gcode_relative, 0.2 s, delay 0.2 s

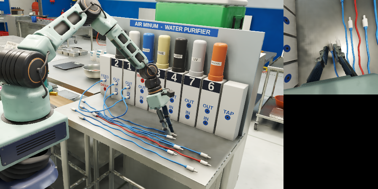R 548 -219 24, 7 -42 -90, -99 -16 0, 22. Base. Camera -316 -682 563, 76 55 -36, 60 -80 5

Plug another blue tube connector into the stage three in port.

G91 G1 X0.0 Y0.0 Z0.0 A0.0 B0.0 C0.0 S0.0
